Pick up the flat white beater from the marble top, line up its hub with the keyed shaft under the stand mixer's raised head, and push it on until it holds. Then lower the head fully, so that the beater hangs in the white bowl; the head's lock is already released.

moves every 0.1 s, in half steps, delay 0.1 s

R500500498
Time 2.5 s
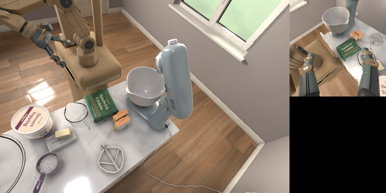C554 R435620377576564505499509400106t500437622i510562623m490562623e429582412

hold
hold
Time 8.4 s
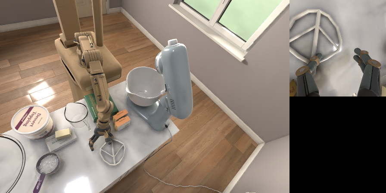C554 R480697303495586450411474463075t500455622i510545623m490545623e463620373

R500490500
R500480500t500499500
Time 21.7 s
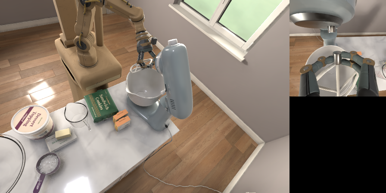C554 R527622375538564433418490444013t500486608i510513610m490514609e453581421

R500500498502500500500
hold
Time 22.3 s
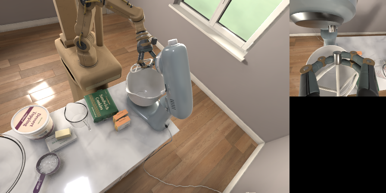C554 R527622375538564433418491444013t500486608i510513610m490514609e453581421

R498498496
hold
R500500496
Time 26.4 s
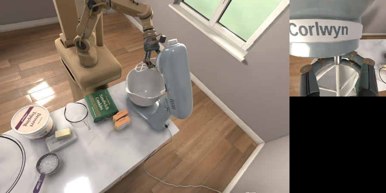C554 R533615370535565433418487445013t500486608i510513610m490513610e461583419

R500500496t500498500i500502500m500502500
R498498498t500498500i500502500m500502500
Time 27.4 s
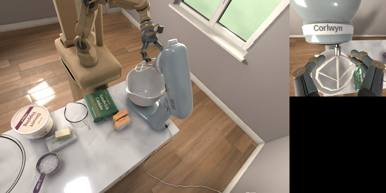C554 R530607377539562432418490443067t500460618i510540620m490542620e455581422

R497462508495498492500t500481502i500520502m500513502
R498462504495496490500t500485500i500516500m500512500
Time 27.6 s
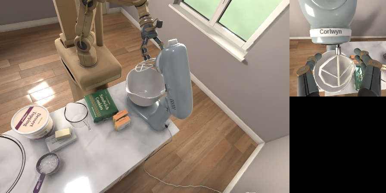C554 R530603379542559431418491443088t500448623i510550623m490551623e454581422

R502460500493496491500m500510500
R506462497493496491500
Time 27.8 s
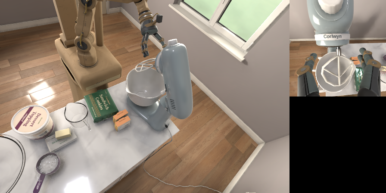C554 R530599379545556430419493442106t500438622i510561623m490559623e453580422

R511464493495496488500m500502500
R515468485493496489500
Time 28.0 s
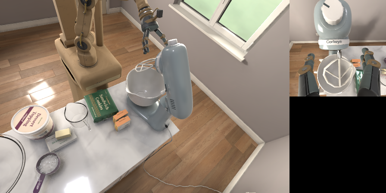C554 R531594379548552430420494441106t500436622i510562623m490563623e453580422

R518474478493498489500
R524482474495498488500
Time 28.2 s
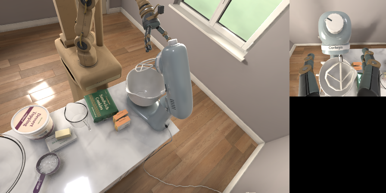C554 R532591378551549429420496440106t500436622i510562623m490563623e454581422

R525490469495496490500
R525500467495498492500
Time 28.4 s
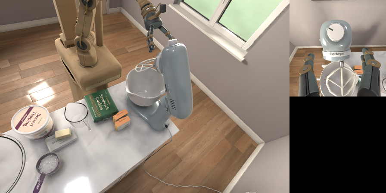C554 R535589375553545429420498439106t500436622i510562623m490563623e455581421

R525506467497498494500
R523508468498498496500
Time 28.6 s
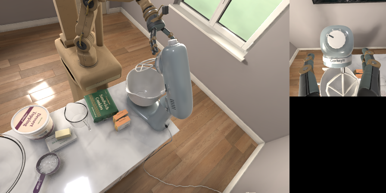C554 R538589371555543428421499439106t500436622i510562623m490563623e458582420

R519510472498500496500
R516510476
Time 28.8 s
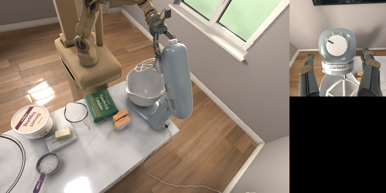C554 R541590368556542428421499439106t500436622i510562623m490563623e460583419

R512508481
R507504487
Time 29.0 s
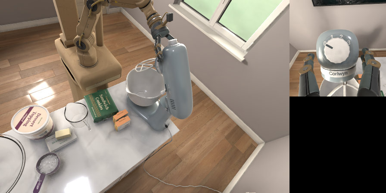C554 R543591366556541428421500439106t500436622i510562623m490563623e461583418

R503502492500498498500
hold
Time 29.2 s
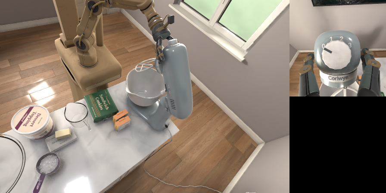C554 R543592365556541428421500438106t500436622i510562623m490563623e462583418

hold
hold
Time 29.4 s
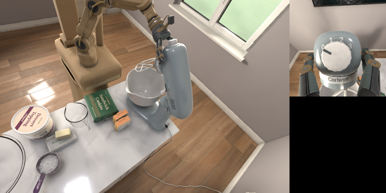C554 R543592365557541428422500438106t500436622i510562623m490563623e461583418

Rt500505500i500494500m500495500
hold
Rt500505500i500494500m500495500
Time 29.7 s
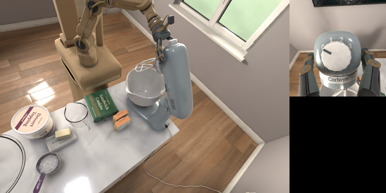C554 R543592365557541428421500438102t500441622i510557623m490558623e461583418

Rt500504500i500495500m500496500
Rt500504500i500494500m500496500
Ri500494500m500496500
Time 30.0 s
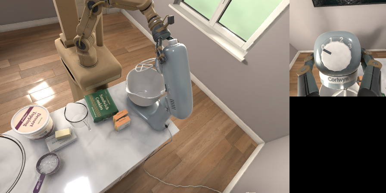C554 R543592365557541428421500438096t500444622i510553623m490555624e461583418

Rt500503500i500495500m500496500
Rt500503500i500500501m500496500
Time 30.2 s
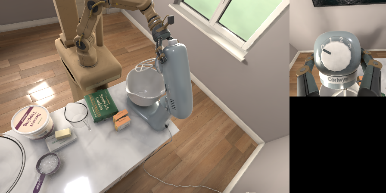C554 R543592365557541428421500438092t500446622i510551623m490552624e461583418

Rt500503500m500496500
Rt500498500m500496500
Rt500507502i500491501m500494501
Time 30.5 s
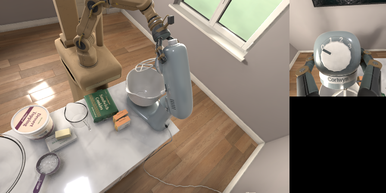C554 R544592365557541428421500438092t500446622i510553623m490551623e461583418

Rt500526501i500478501m500481501
Rt500543496i500466498m500468499
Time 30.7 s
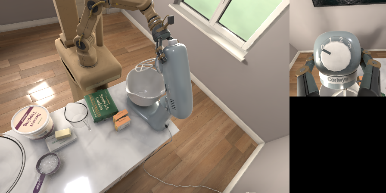C554 R543592365557541428422500438088t500447623i510551624m490550623e461583418

Rt500546494i500463498m500465498
Rt500546492i500462496m500463497
hold
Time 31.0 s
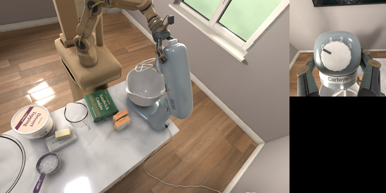C554 R544592365557541428422500438086t500450623i510550623m490549623e461583418

hold
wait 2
R496504502
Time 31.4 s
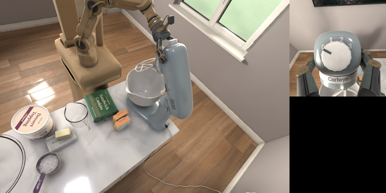C554 R544592365557541428422500438086t500449623i510550623m490549623e461583418

R491506507500500502500
R485512514504500504500
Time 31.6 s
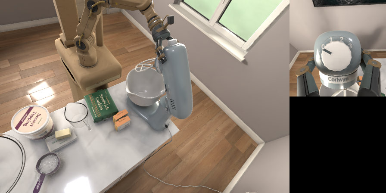C554 R543593366557541428422500438086t500449623i510550623m490549623e460583418

R482516518504500504500
R478520522504498504500
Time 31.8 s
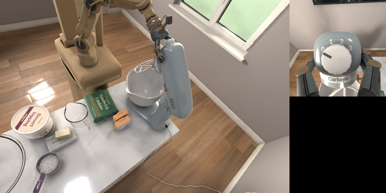C554 R541594369556543429422500438086t500449623i510550623m490549623e458582419

R476524522507498505500
R476526522507498505500
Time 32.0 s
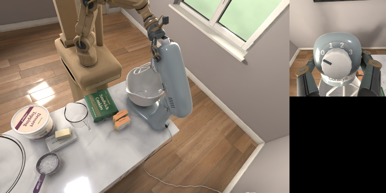C554 R538597372556545430422499437086t500449623i510550623m490549624e455581421

R476528522509498505500
R476530522509498505500
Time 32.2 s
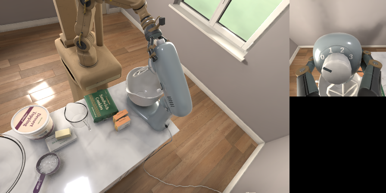C554 R535601375555548432423499437086t500449623i510550622m490549624e452580421

R478530520509498505500
R480532520509498507500
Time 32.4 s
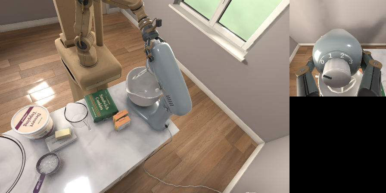C554 R533605379554551433423499436086t500449623i510550622m490549624e449580422

R480534518509498505500
R479536516511496505500
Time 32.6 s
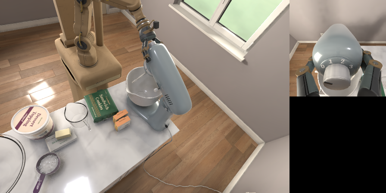C554 R531610381553553435423499436086t500449623i510550622m490549624e447580423

R481536516511496505500
R483534512509498505500
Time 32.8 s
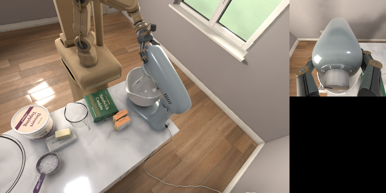C554 R529614384553557437424498435086t500449622i510550622m490549624e445579423

R485532510508498503500
R487532509510496503500
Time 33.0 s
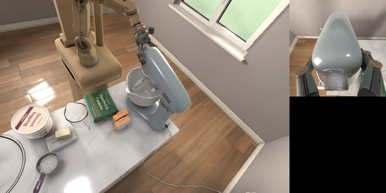C554 R527619386551559438424498435087t500448622i510550622m490548624e445579423

R489530507510496503500
R490526505508498503500
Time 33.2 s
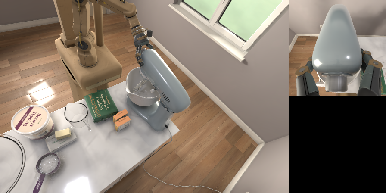C554 R526623388551561440424498434087t500448622i510550622m490548624e444579423

R492524503508498501500
R494518501508496501500
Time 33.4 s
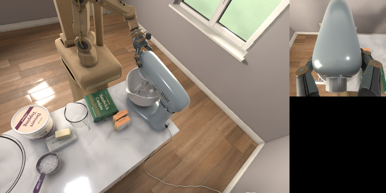C554 R525627389550563441425498434086t500448622i510549622m490548624e444579423

R496514498
R498508498506498499500
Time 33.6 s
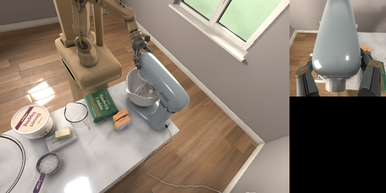C554 R524630389549564442425498434086t500448622i510549622m490548624e444579423

R498504496
R498502496506498497500
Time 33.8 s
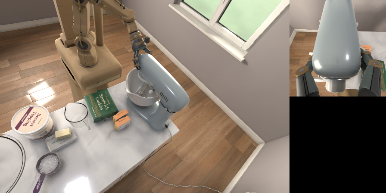C554 R524631389549565442425498434086t500448622i510549622m490548624e445579423

R498500496
R499498494506498497500
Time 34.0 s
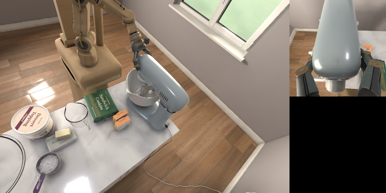C554 R524632390549566443425498434087t500448622i510549622m490548624e445579423

R499496494
hold
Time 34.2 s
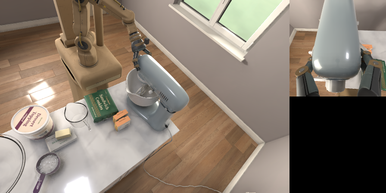C554 R524632390549566443425498433087t500448622i510549622m490548624e445579423

hold
R498496496t500525501i500481502m500482501
R496496498t500499500i500500501m500500501
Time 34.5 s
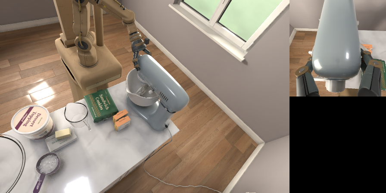C554 R524632390549566443425498433087t500447622i510550622m490548624e445579423

Ri500501500m500501500
R496496500t500499500i500501500m500502500
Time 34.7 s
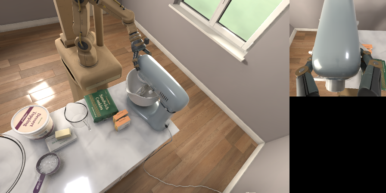C554 R524632390549566444425499433091t500445622i510551623m490549624e444579423

R494494503t500499500i500502500m500502500
R493492507t500499500i500503500m500503500
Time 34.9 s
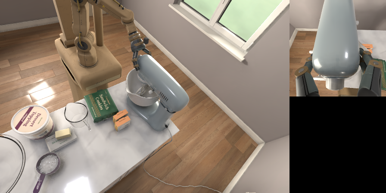C554 R523632390550566444426500433093t500444622i510551622m490550624e443579423

R487484511t500494500i500507500m500509500
R483472516t500491499i500511500m500511499
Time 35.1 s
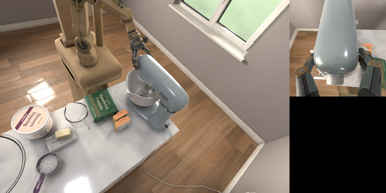C554 R522630392550566444426500433097t500442622i510554623m490553624e442579423

R478462522t500493500
R472456525500500502500t500497500
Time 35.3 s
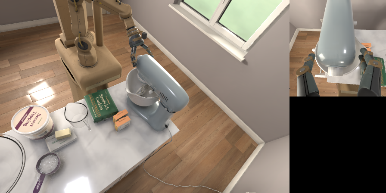C554 R519626395550566444426500433106t500436621i510562622m490561624e438579423

R472452527t500500501i500501501m500502500
R472450527t500501501m500501500
